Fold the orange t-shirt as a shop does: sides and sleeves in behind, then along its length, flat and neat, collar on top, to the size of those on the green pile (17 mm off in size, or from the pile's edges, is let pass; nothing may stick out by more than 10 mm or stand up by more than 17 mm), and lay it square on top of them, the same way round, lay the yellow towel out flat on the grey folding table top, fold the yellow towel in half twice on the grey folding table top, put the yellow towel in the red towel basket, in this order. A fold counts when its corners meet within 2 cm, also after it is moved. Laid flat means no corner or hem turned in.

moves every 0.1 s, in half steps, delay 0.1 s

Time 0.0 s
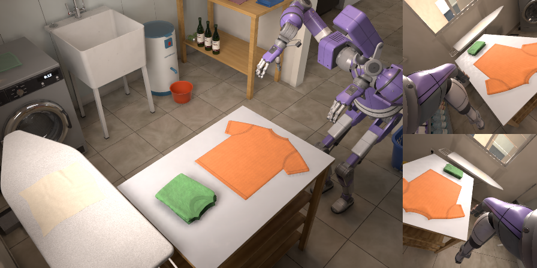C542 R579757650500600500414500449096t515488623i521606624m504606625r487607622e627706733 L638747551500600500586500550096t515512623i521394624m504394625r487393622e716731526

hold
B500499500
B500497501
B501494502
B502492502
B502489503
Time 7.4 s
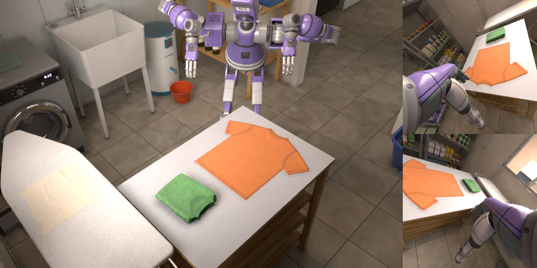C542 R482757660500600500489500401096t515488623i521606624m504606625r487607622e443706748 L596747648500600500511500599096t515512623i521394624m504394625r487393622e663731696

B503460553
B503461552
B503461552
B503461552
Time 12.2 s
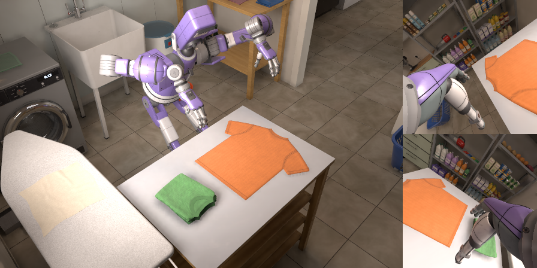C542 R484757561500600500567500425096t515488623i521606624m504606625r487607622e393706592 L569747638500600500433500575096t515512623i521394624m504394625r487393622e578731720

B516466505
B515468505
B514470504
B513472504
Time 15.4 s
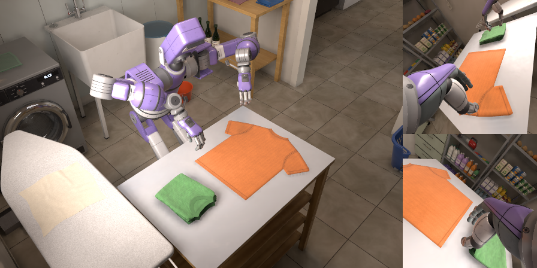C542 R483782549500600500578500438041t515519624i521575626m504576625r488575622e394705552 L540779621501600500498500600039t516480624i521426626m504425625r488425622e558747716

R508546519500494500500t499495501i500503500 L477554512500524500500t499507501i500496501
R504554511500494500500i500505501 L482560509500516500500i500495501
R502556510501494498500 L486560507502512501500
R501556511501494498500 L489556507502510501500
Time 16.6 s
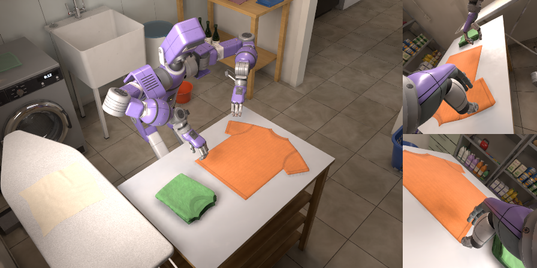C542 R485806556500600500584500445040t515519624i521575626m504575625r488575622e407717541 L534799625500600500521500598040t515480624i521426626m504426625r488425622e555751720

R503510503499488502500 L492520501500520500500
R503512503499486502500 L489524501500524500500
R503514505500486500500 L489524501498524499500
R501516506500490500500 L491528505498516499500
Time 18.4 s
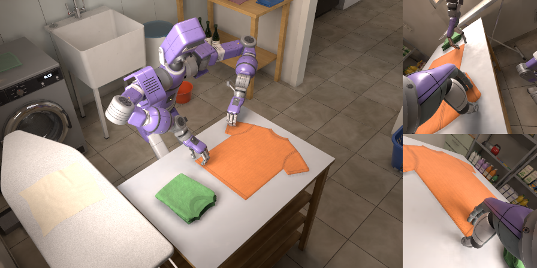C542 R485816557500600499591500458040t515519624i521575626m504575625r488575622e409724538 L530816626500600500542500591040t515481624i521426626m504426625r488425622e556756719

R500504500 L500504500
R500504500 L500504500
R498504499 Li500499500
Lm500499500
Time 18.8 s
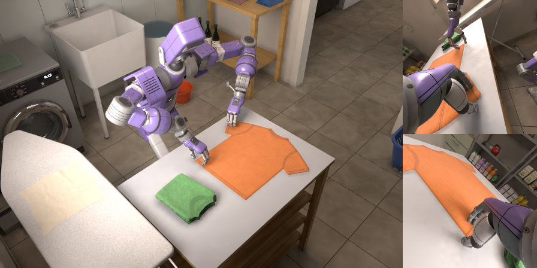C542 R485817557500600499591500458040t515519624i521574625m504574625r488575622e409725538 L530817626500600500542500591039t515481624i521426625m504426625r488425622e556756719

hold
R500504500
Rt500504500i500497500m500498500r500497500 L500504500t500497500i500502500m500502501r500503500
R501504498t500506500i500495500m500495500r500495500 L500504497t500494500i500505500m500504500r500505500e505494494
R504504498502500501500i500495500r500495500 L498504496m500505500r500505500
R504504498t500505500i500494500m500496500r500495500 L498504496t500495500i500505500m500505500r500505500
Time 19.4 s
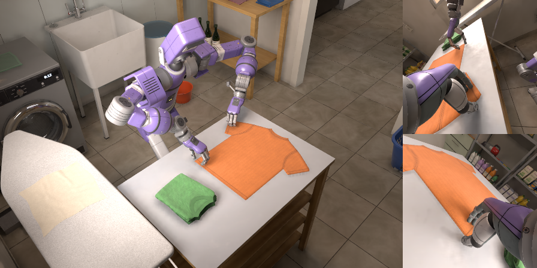C542 R486817557500600499591499458035t515522624i521573626m504572625r488572622e409725538 L530817626500600499542500591035t515478624i521428625m504428625r488428622e556755718

R504504498t500504500i500495500m500496500r500495500 L498504496t500496500i500505500m500504500r500505500
R504504498t500504500i500494500m500496500r500495500 L498504496t500496500i500505500m500504500r500505500
R504504498t500504500i500494500m500496500r500495500 L498504496t500495500i500505500m500505500r500505500
R505504497t500504500i500494500m500496500r500495500 L498504496t500495500i500505500m500504500r500505500
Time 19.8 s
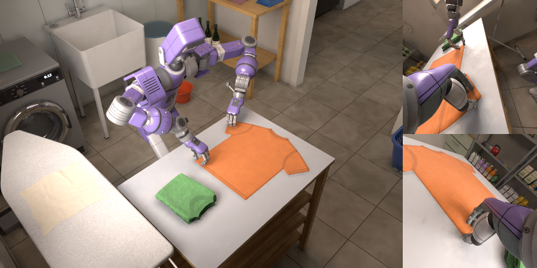C542 R487817556500600500591500458025t515527624i521568626m504568625r488567622e410725538 L529817625500600499542500591025t515473625i521433625m504433625r488433622e557755717

R505504497t500504500i500494500m500496501r500495500 L498504496t500496500i500505500m500504500r500505500
R504504498t500504500i500493500m500496501r500494500 L498504496t500495500i500505500m500504500r500505500
R504504498t500504500i500493499m500495500r500494500 L497504495t500495500i500505500m500504500r500505500
R504504498t500505500i500493499m500495500r500494500 L497504495t500495500i500505500m500504500r500505500
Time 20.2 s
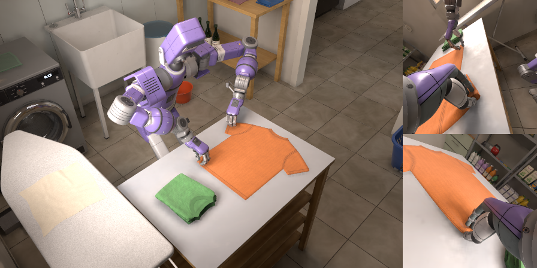C542 R488817556500600500591500458013t515533624i521560626m504561626r488559622e412724538 L529817623500600499542500591013t515467625i521439625m504439625r488440622e558756715

R504504498t500505500i500493500m500495500r500494500 L498504496t500495500i500505500m500504500r500505500
R503504500t500505500i500495500m500495500r500494500 Lt500495500i500505500m500504501r500505500
Rt500505500i500494499m500495500r500494500 Lt500494500i500506500m500504501r500506500
R500504500t500506500i500494499m500495500r500495499 Lt500493499i500506499m500505500r500506500
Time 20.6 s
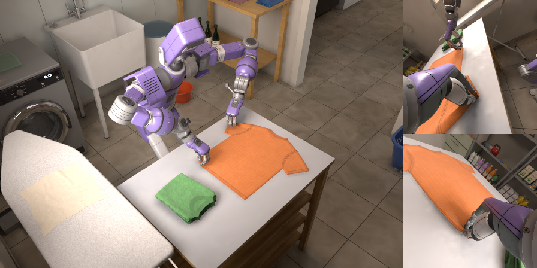C542 R489817555500600500591500458001t515537625i521553626m504555625r488552622e413724538 L528817622500600500542500591002t515462625i521445626m504444625r488447622e558756714

Rt500508499m500494499 Lt500493499i500508498m500506499
Rt500504498m500494499 Lt500497499i500504499m500506499
Rt500511496i499494498m500497498 Lm500506500
Rt502525490i498487494m501494496 Lt500488496i499508497m500503498
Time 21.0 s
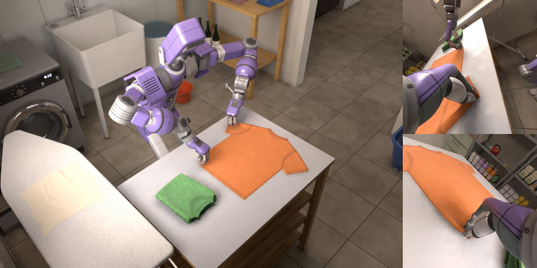C542 R489816555500600500591500458000t515537626i522550626m504552626r487547621e413724538 L528817622500600500542500591000t515461626i521447626m504448626r488453622e558756714

Rt504537483i497481491m501491495 Lt502474490i498515494m501505496
Rt505540480i497478489m501489495 Lt504462482i498521490m501509494
Rm500489494 Lt505460480i498524489
hold
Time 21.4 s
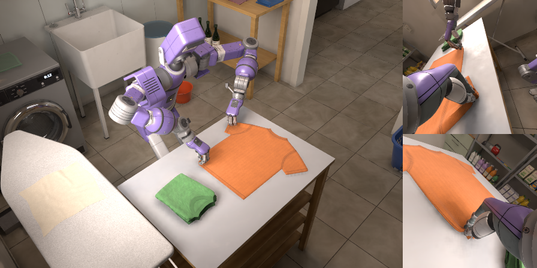C542 R489817555500600500591500458000t515540625i522550626m505551626r487547621e413724538 L528817622500600500542500591000t515461626i520447626m504449625r488453622e558756714

hold
Rt506537481
Rm503490495
Rt506536481
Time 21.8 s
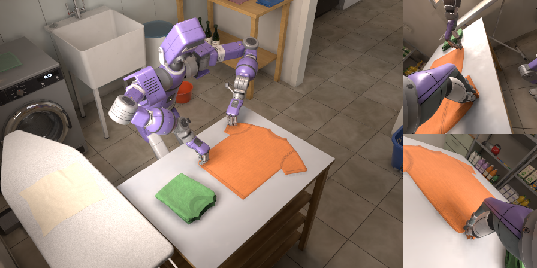C542 R489817556500600500591500458000t513542625i522548625m501551625r487547621e413724538 L528817622500600500542500591000t516460625i522447626m504450625r488453622e558756714

hold
hold
R501498498503500503500 L503492497502500504500
R503492497508500506500 L505478494503500505500
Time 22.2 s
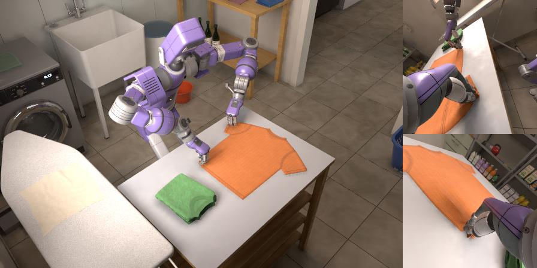C542 R489817556499600500591501458000t513545624i522546624m502552625r487547621e413724538 L528816622500600500542500591000t516459625i522447626m504450625r488453622e558756714

R504488495508500509500 L506472492506500505500
R503486497508500509500e508476509 L509470492506500505500
R504488495508500506500e501486506 L512472489505500504500
R505490494506500505500e505486507 L514472486505500504500m501509495
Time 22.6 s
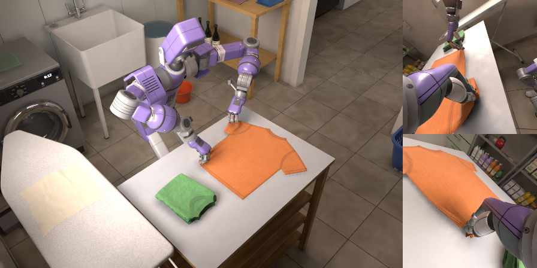C542 R490814555493600506590509458000t513546624i522546624m502553626r487547621e415719539 L530810621496600504542498591000t516459625i522447626m504450625r488453622e559755712

R506492492508500506500e508486506 L513472485505500504500
R508490494508500506500m503487494e511488506 L515474484505500504500
R508490494505500507500e509488505 L515474484505500504500
R506490492505500507500e507492504 L515474484505500504500
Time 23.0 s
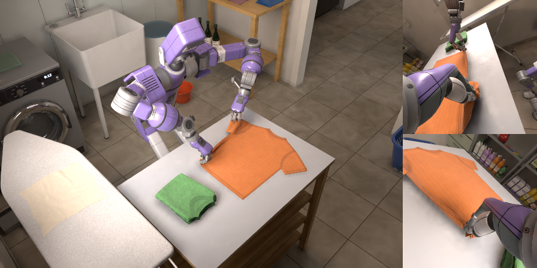C542 R491812554489599512590515459000t513546623i522546624m501553626r487547621e416716541 L533804617493599507542496591000t516459625i523447626m506450625r488453622e561754708

R506490492508500506500e506494502 L514474483505500504500
R506490492506500505500e506496502 L513474485503500503500
L509484492
R500498500502500501500 L504496498
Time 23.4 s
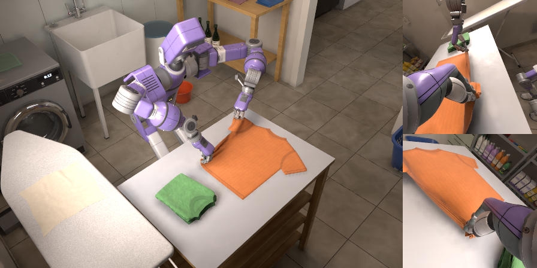C542 R492810552485598516589521459000t512547623i522546624m501553626r487547621e417714541 L536799614491599510542495590000t516459625i523447626m506450625r488453622e563752704

hold
hold
hold
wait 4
R504500495503500503500e504504498 L510492488503500503500
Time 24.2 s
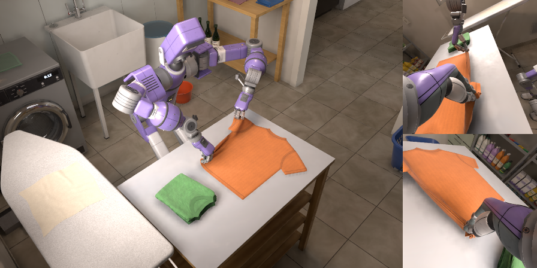C542 R492810552484597516589521460000t512547623i522546624m501553626r487547621e418714541 L536799614491599510542495590000t516459625i523447626m506450625r488453622e563752703

R506498492506500505500e505506497 L519484477503500505500
R508496491506500508500e507512495 L524480471503500505500
R508496491508500509500e505514494 L523482472505500504500
R506496492509500508500e505514494 L522482474505500504500
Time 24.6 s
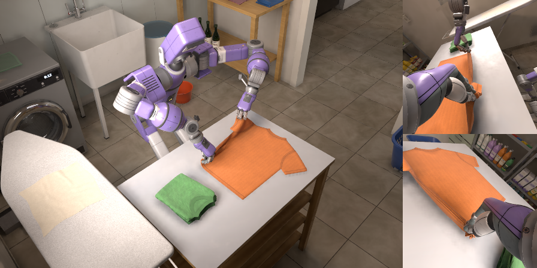C542 R493809551481596520588526460000t512547623i522546624m501553626r487547621e418715541 L539796610488599512542494590000t516459625i523447626m506450625r488453622e565751699

R506496492508500506500e504516493 L523482472505500504500
R508498491508500506500e505520491 L526486472505500504500
R509498489509500508500e508522491 L526492472505500504500
R509498489508500509500 L524496471505500504500
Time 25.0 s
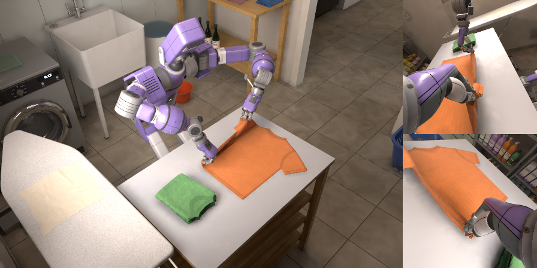C542 R494809550475593526586533462000t512547623i522546624m501553626r487547621e419719539 L544792604485598516543492590000t516459625i523447626m506450625r488453622e567751691

R509498489508500509500 L525496469503500503500
R509500489509500508500 L526496472503500503500
R508500491509500508500t507531483e509522492 L524498473505500504500
R508502491508500506500e509524492 L524502473505500504500
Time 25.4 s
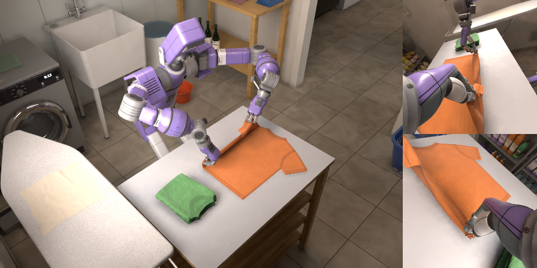C542 R496808547469590532584541465000t512547623i522546624m501553626r487547621e422722538 L550791598482597519543491590000t516459625i523447626m506450625r488453622e568751683

R508502491506500505500e512518495 L523510475503500503500
R509502492505500507500e517516495 L522512476503500503500
R509502492508500506500e518514497 L522514476
R506504492508500506500 L522514476503500503500
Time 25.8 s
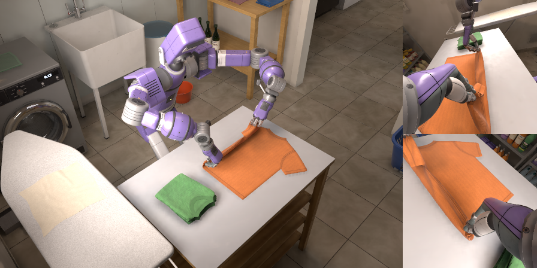C542 R497808546465586537582547467000t512547623i522546624m501553626r487547621e425726537 L555792593479595522543489589000t516459625i523447626m506450625r488453622e568751675

R506502492506500505500 L522512476503500503500
R509502492505500507500 L521512478503500503500
R509504492506500508500e518520497 L521514478503500503500
R509504492508500506500e517524495 L522518476
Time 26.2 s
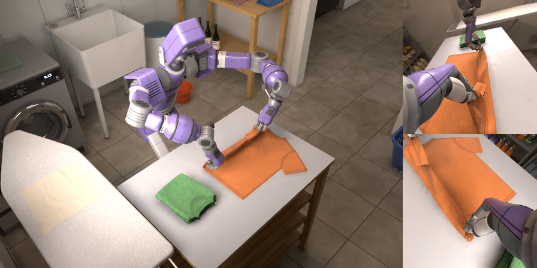C542 R499809544461582541579553470000t512547623i522546624m501553626r487547621e429728536 L559795588477594524544488589000t516459625i523447626m506450625r488453622e567753668

R508508491506500505500e514524496 L522522476502500501500
R508508491506500505500 L521522478502500501500
R506508492508500506500 L521522478504500501500
R506506492506500508500 L521524478
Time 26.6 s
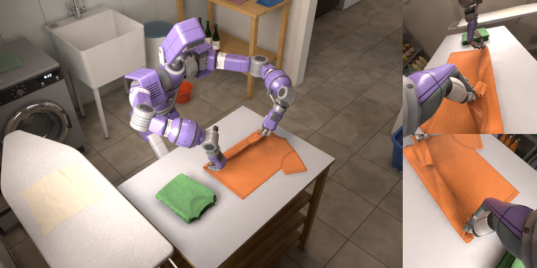C542 R501810542457578546577558473000t512547623i522546624m501553626r487547621e432733536 L564800583475594525544487589000t516459625i523447626m506450625r488453622e566755660

R506506492505500507500 L519522480502498501500
R507504495503500503500 L512512489
L504504495
hold
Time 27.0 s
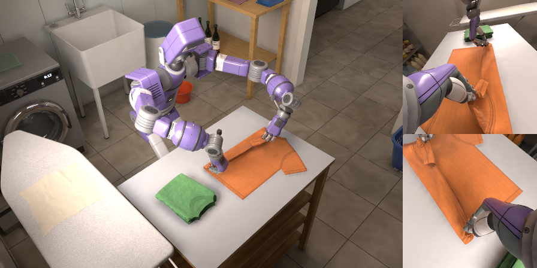C542 R502811541454574549574562475000t512547623i522546624m501553626r487547621e436736536 L568804579474593527544486589000t516459625i523447626m506450625r488453622e563756653

hold
hold
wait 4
R501502498 L501508498
R503504497e500514497 L505518497
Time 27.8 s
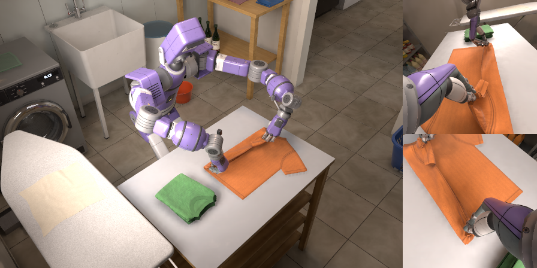C542 R502811541454574549574562475000t512547623i522546624m501553626r487547621e437736536 L568804579474593527543486589000t516459625i523447626m506450625r488453622e563756653

R503506497e497514497 L507524495
R501506496e500514497 L504524495
R503504497 L504522495
R503504497 L505522497
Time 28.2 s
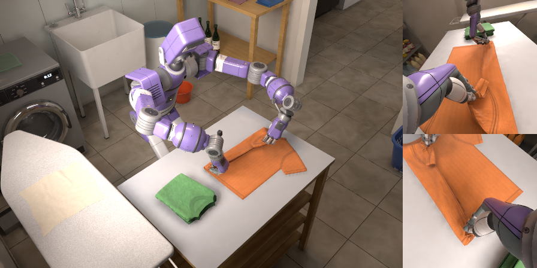C542 R502812540454574549574562475000t512547623i522546624m501553626r487547621e436738535 L569808578474593527543486589000t516459625i523447626m506450625r488453622e563759651

R504504498 L507520495
R504506498 L505522497e496502486
L504514498
L503504500500500500500
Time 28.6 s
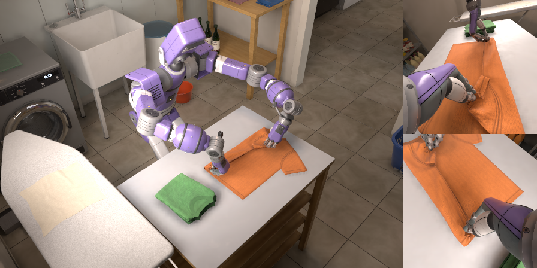C542 R503813540454574549574562475000t512547623i522546624m501553626r487547621e437739536 L570813577474593527544486589000t516459625i523447626m506450625r488453622e561760648

hold
hold
Rm504487493
R501498498t505518491i498493496m503494496r499507501 L500498500t502475488i497514494m498502497r499493501
R501496498t503491500i500510501m502510499r499518502 L501498498t500501497i498494499m499488500r499484501
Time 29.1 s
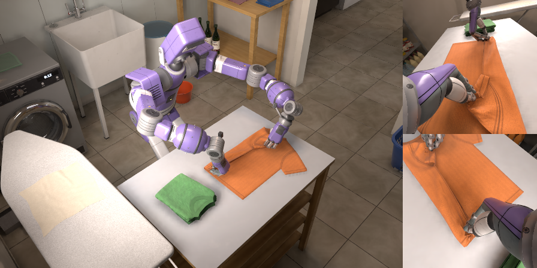C542 R503813540454574549574562475000t513548623i522546624m502553626r487547621e438739536 L570814577474593527544486589000t516459625i523447626m506450625r488453622e561760648

R501496498t502477502i500526502m501516500r499525500 Lt499521500i499482500m498478501r499476500
Rt503470502i501523501m502514499r500520500 Lt500525500i500480499m499481501r501482500
R500498500i499517500m501513499r501511499 L500498500i500484499m499487500r501492499
R501496498t500490500i499507499m500507499r501505500 Lt500507500i500494499r501495499
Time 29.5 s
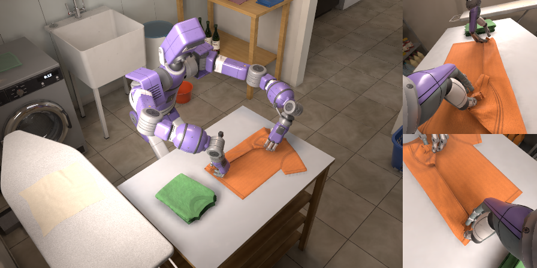C542 R503812539454574549574562475016t515534624i522563626m503566626r486568622e438739536 L571813577474593527544486589020t515469625i521435626m504434626r486433623e561760648

Ri499504500r501504500 Lt500501500
R501498498i500503500 L501500498
R500498500
R500496500t500501500r500502500 L500498500
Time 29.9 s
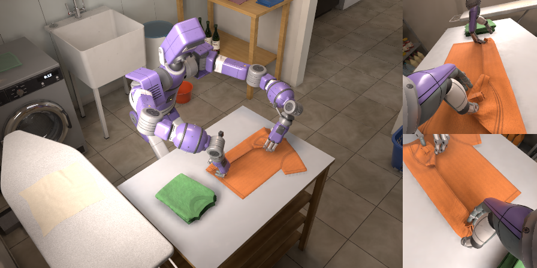C542 R504812539454574549574562475041t515518625i521574625m504575625r488575622e438739536 L571813577474593527544486589041t515481625i521425625m504425625r488425622e561760647

Rr499500500 L500498500
R501498498r500499500
Ri500499500
hold
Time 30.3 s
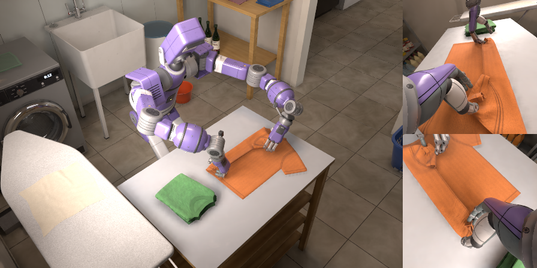C542 R504811539454574549574562475041t515519625i521576625m504575625r487576622e438738536 L571813577474593527544486589041t515481624i521425625m504425625r488425622e561760647

hold
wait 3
L501500498
R505498494497500497500 L505496494497498497500
R510498488492500494500 L512492489495496493500
